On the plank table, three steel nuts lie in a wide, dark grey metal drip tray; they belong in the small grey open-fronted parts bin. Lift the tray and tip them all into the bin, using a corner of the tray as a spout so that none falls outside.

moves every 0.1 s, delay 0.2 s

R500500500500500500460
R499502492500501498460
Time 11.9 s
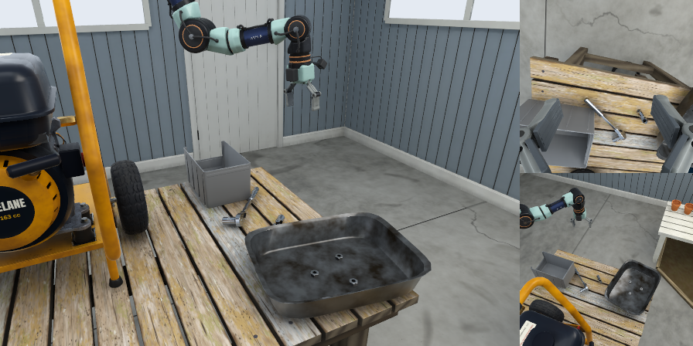C525 R536573538508600499565494424096e456520556

R497504480501502494460
R495507466501503490460
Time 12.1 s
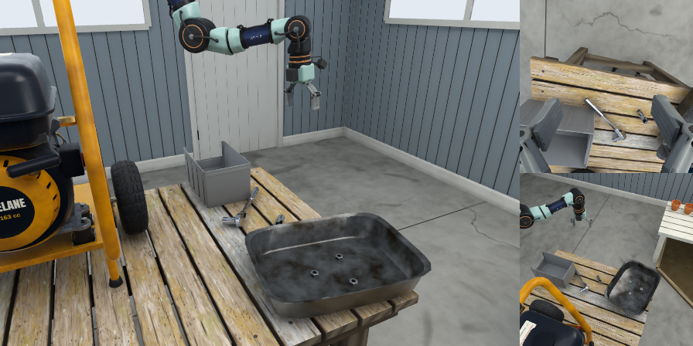C525 R536573538509600499565494424094e457520556

R494509458501504487468
R493510452501505485500
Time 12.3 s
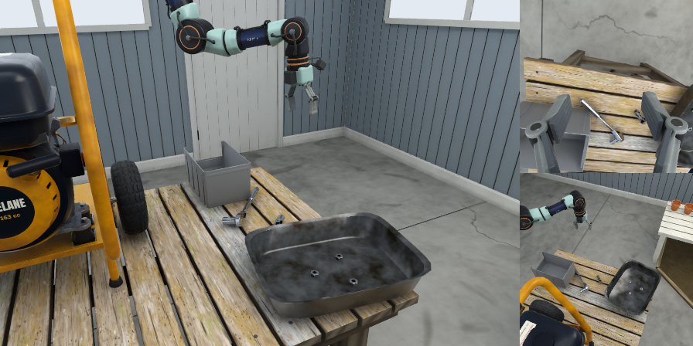C525 R535574533514599500563491423071e455520555

R493510449502506484500
R493510448502506484500
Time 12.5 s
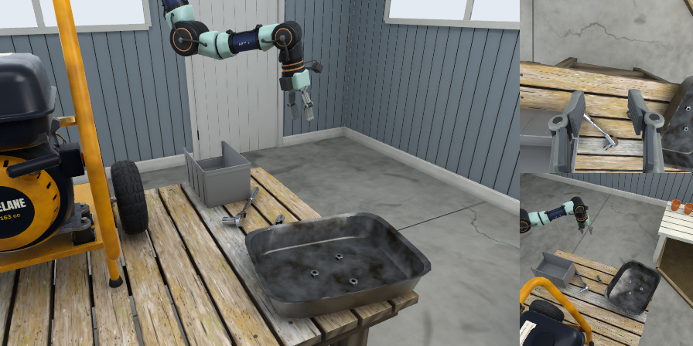C525 R534576523523597501559486421046e451522553

R493510448501506484500
R492511446501506484500
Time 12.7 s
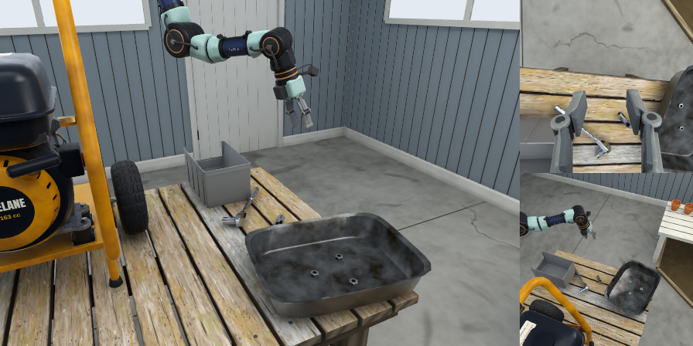C525 R532578512534594501554482418046e447522550

R492510447501506484500
R492510446501506483500
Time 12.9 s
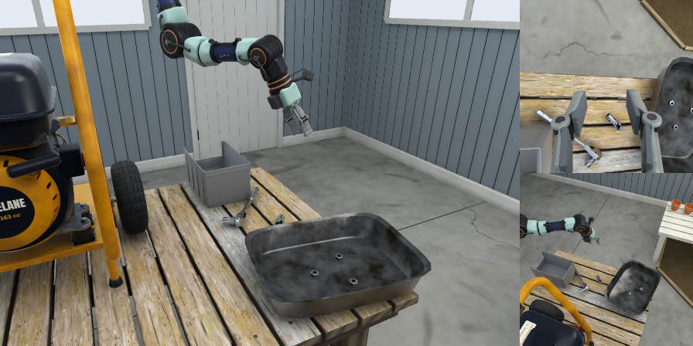C525 R531580502544590501549477416046e444523548

R492510446501506483500
R493509449501505485500
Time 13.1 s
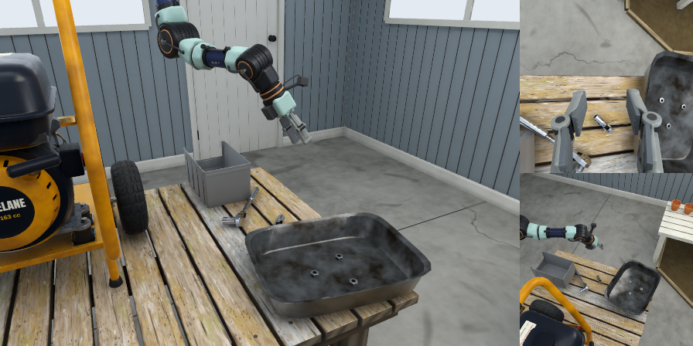C525 R529582491554584500542473414046e443522544

R494508453501505486500
R494507461501505488500
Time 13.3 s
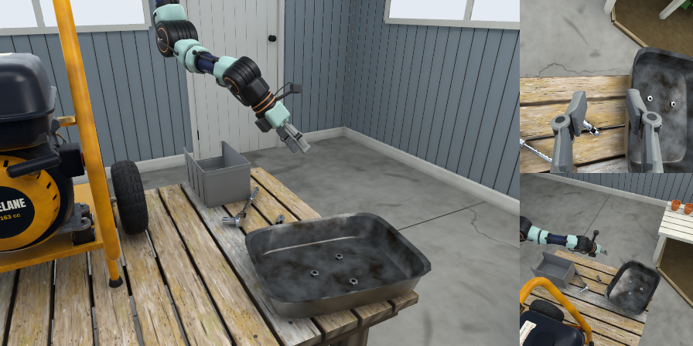C525 R528585480564577499535470412046e443521539

R495505471500504492500
R497503482500502495500
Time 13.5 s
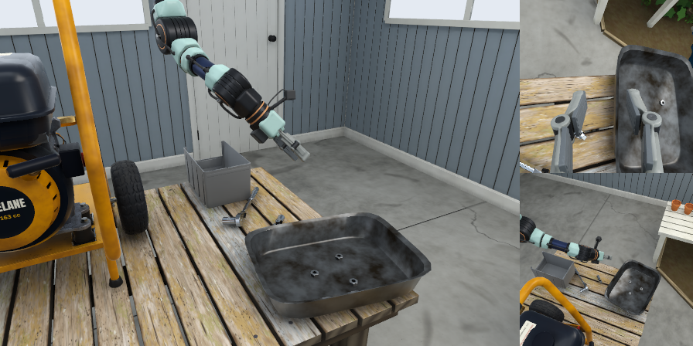C525 R527586471571571498530467410046e444518532

hold
hold
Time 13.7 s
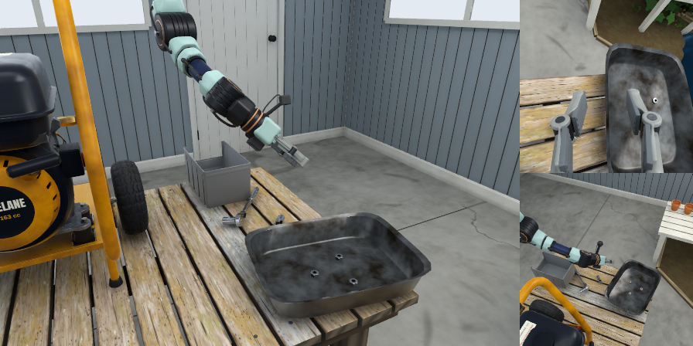C525 R526587465574567496526466410046e445515526

hold
hold
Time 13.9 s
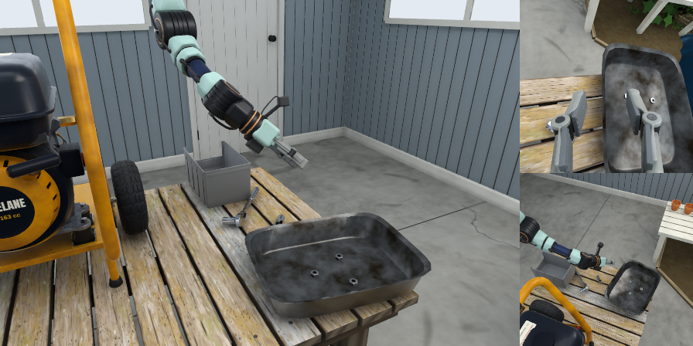C525 R525587464575566496525466409046e446514524

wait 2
Re498506503
R500499500
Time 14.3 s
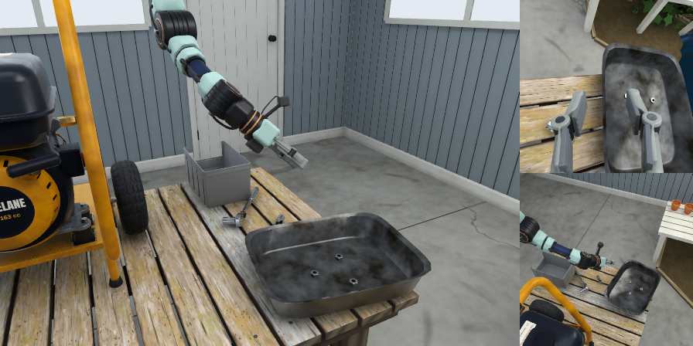C525 R525587464575566496525466409046e446514524

Re497512505
Re497514506
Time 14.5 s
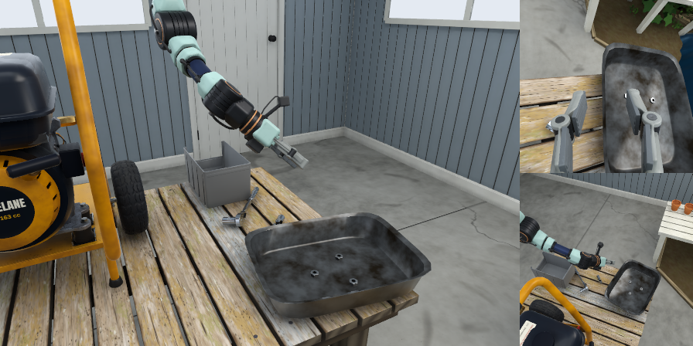C525 R526587464575566496525466409046e446515525

Re496517506
R501499500e497516506
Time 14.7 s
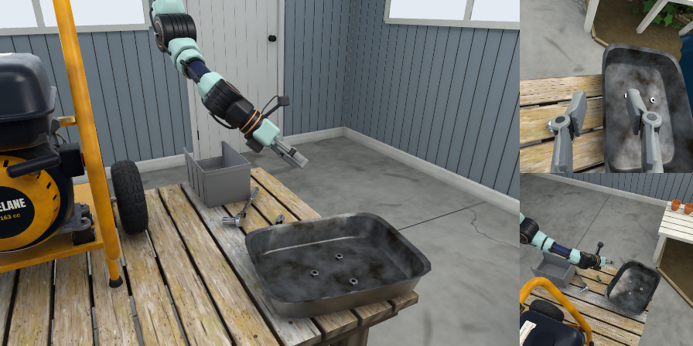C525 R526587464575566496525466409046e445517526

Re497517505
Re497519505
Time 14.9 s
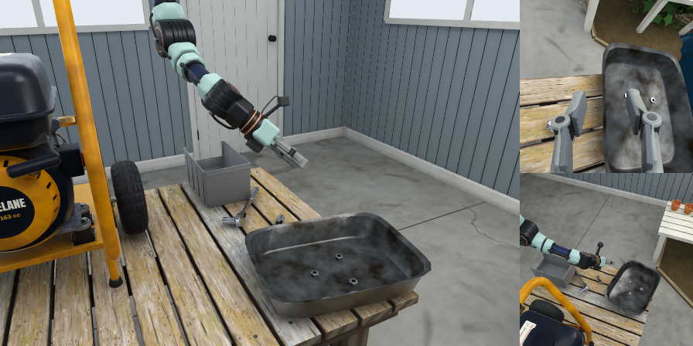C525 R525587464575566496525466409046e444521527

Re497520505
Re497521505
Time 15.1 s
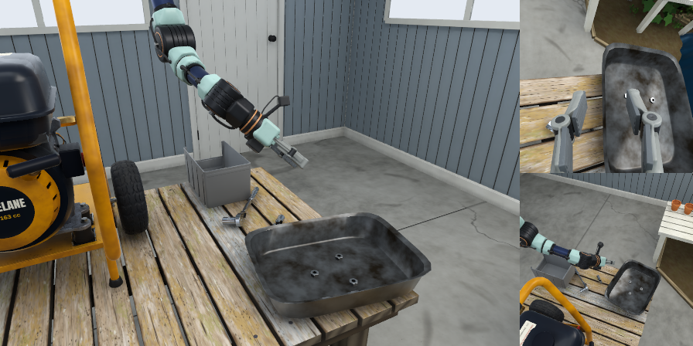C525 R526587464575566496525466409046e444524528

Re497523505
Re498523504
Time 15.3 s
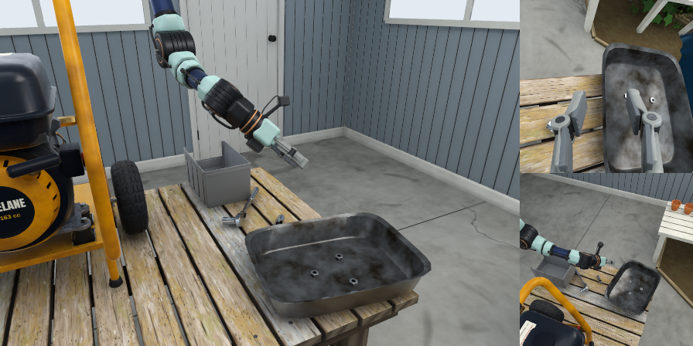C525 R526587464575566496525466409046e443528529

Re498523503
Re499523502
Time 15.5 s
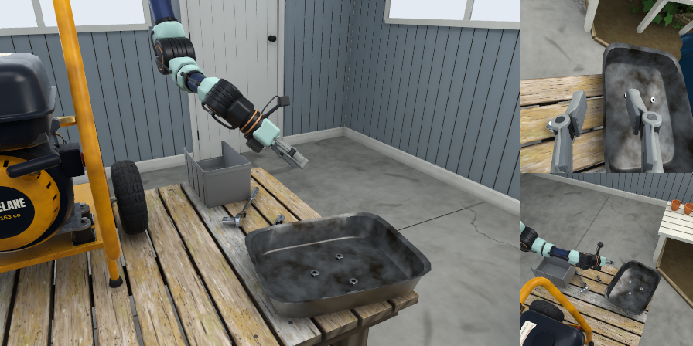C525 R525587464575566496525466409046e442533530

Re499523502
Re499522501
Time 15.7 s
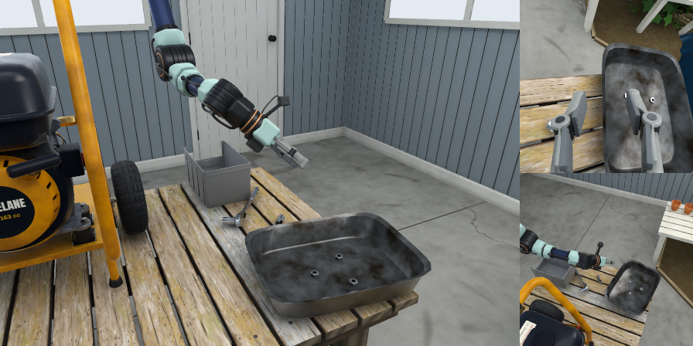C525 R526587464575566496525466409046e442538531

Re500522500
Re500521500
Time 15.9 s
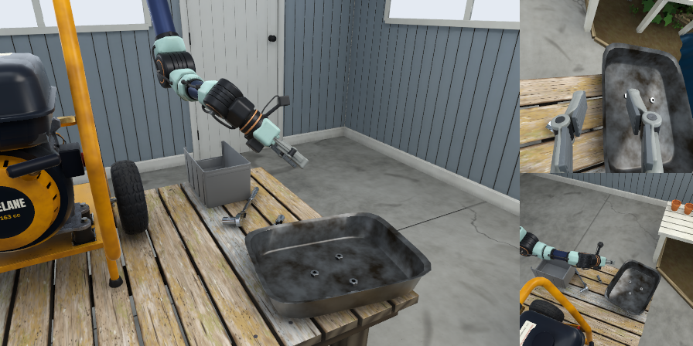C525 R526587464575566496525466409046e442543531

Re500521499
Re501521499
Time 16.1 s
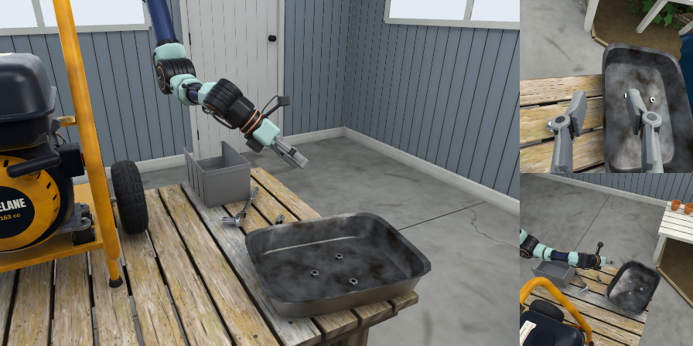C525 R526587464575566496525466409046e441547532

Re501521498
Re501521498
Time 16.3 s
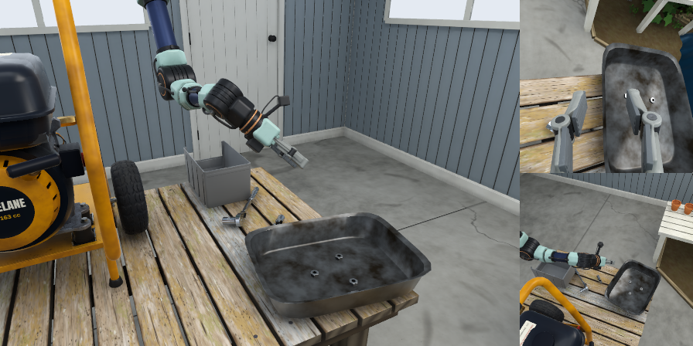C525 R526587464575566496525466409046e441552532

Re502520497
Re502520497
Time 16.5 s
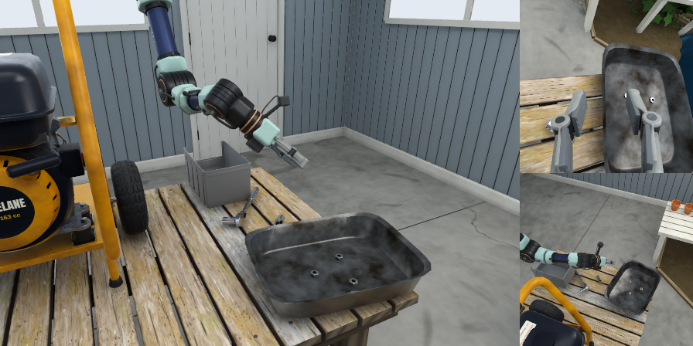C525 R526587464575566496525466409046e442556531

Re502520496
Re503520496
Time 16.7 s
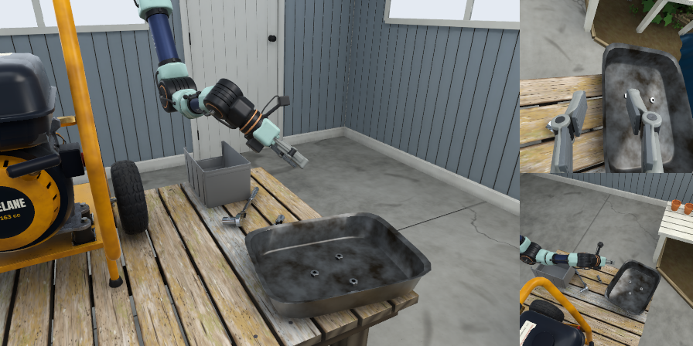C525 R526587464575566496525466409046e442561531

Re503519495
Re503519495
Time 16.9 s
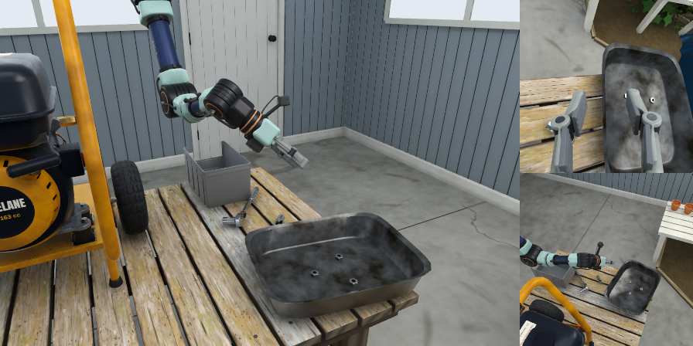C525 R526587464575566496525466409046e442565530

Re503518495
Re503515496
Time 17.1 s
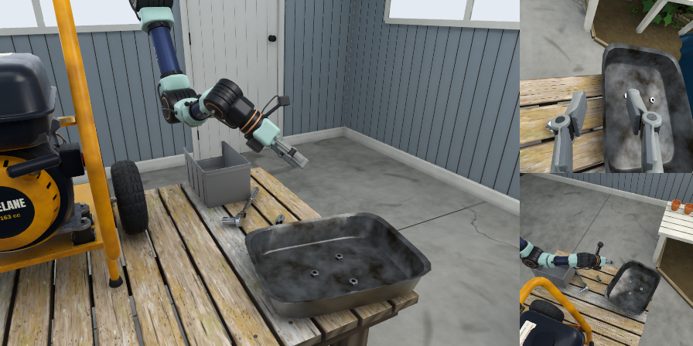C525 R526587464575566496525466409046e443569529

Re502512496
Re502510497
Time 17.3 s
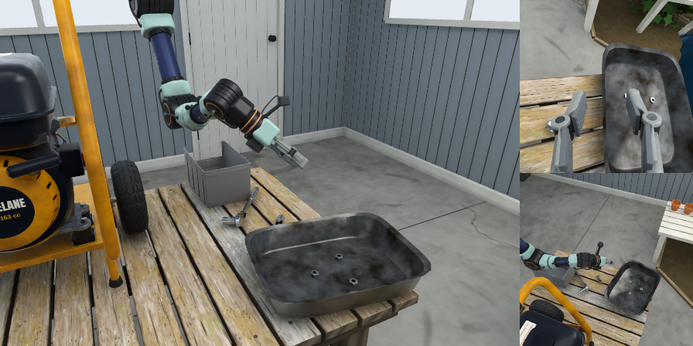C525 R526587464575566496525466409046e443573528

R500501500e502509497
R500502500e501508498
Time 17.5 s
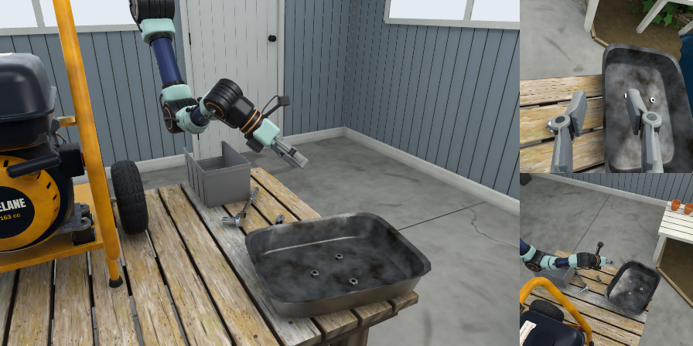C525 R526587464575566496525466409046e444576527

Re501506498
hold
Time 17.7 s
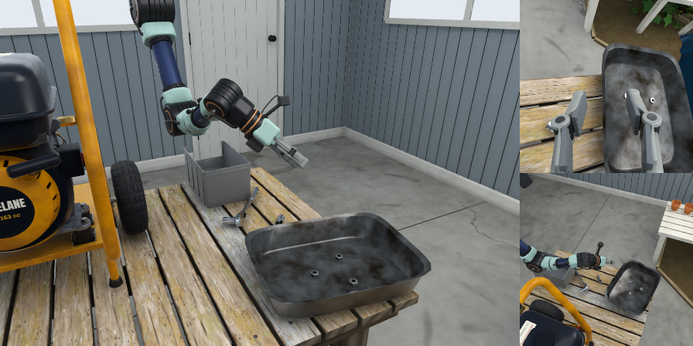C525 R526587464575566496525466409046e444577527

hold
hold
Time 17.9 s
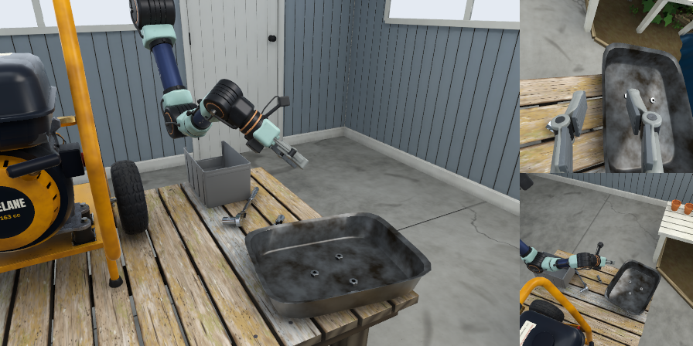C525 R526587464575566496525466409046e445579526

hold
R503512498
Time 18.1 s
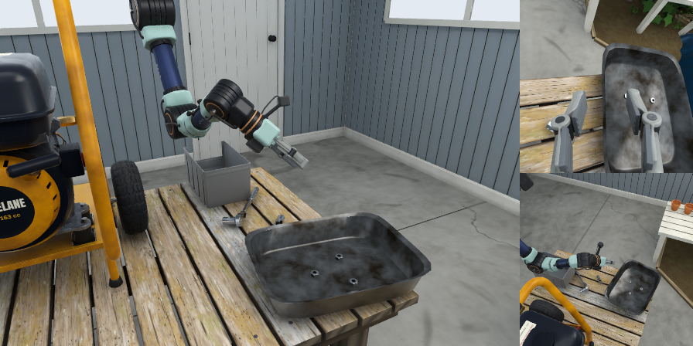C525 R526587464575566496525466409046e445579526

R507525496
R510535494
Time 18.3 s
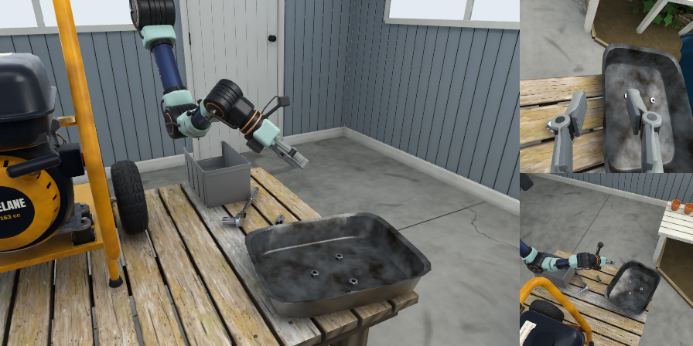C525 R526588464575566496525466409046e445579526

R512540493
R514542492
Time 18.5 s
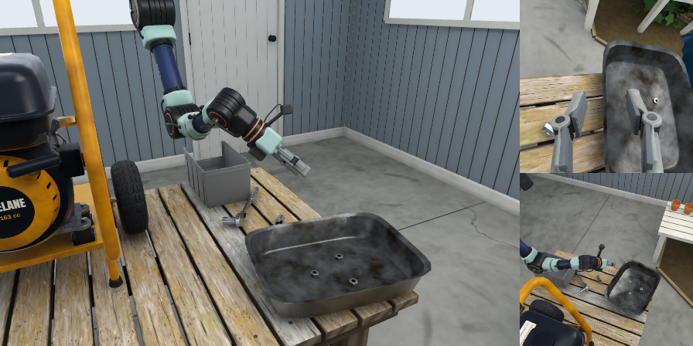C525 R528594463575566496525466409046e445579527

R516544492
R516539492
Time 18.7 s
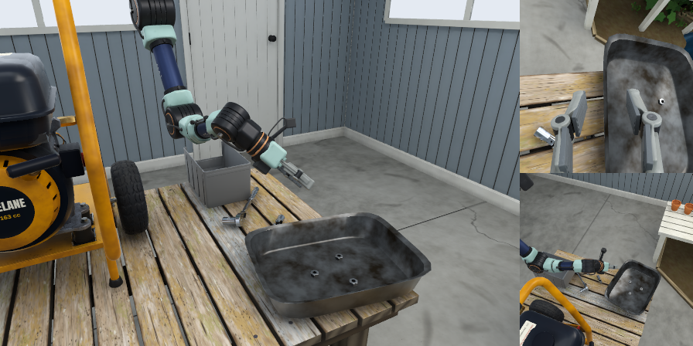C525 R530603462575566497526466409046e445579527

R514536493
R513529494
